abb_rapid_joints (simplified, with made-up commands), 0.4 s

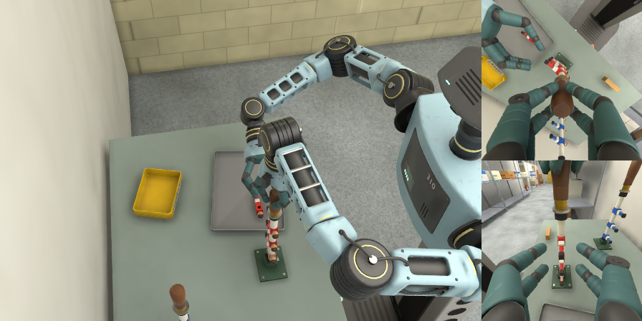R joints 32 69 -48 102 142 -61 0, 430 -166 242, 0 94 -34, 100 0 0, 42, tips 19 -29 131, 19 29 131, -19 29 131, -19 -29 131. L joints 101 2 -83 80 -81 99 -153, 430 -69 355, 0 0 -100, -62 78 0, 8, tips 19 12 131, 19 -12 131, -19 -13 132, -19 13 131. Torso joints 721. Base. Camera 615 596 1403, -9 -60 -80, -99 17 -1
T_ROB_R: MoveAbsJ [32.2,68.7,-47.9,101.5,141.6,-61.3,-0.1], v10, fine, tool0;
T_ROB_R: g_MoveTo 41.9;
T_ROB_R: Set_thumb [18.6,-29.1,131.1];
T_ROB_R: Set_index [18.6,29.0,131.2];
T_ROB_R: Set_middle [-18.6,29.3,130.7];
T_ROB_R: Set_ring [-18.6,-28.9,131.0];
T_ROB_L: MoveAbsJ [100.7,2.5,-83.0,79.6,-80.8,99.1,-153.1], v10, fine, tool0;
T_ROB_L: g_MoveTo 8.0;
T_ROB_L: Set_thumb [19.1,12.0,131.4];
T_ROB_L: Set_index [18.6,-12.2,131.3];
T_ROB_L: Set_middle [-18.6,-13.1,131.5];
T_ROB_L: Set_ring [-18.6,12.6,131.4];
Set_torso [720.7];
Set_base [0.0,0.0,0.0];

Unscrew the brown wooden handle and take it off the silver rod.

T_ROB_R: MoveAbsJ [32.1,69.0,-47.8,101.8,141.7,-61.1,-0.1], v10, fine, tool0;
T_ROB_R: g_MoveTo 42.0;
T_ROB_R: Set_thumb [18.6,-28.5,131.1];
T_ROB_R: Set_index [18.6,29.3,131.2];
T_ROB_R: Set_middle [-18.6,29.4,130.6];
T_ROB_R: Set_ring [-18.6,-29.1,131.1];
T_ROB_L: MoveAbsJ [103.8,2.9,-86.3,80.0,-77.5,96.5,-100.2], v40, fine, tool0;
T_ROB_L: g_MoveTo 0.0;
T_ROB_L: Set_thumb [18.4,-9.0,119.6];
T_ROB_L: Set_index [18.6,20.2,110.1];
T_ROB_L: Set_middle [-18.6,20.1,110.3];
T_ROB_L: Set_ring [-18.6,-19.3,110.2];
Set_base [0.0,0.1,0.0];
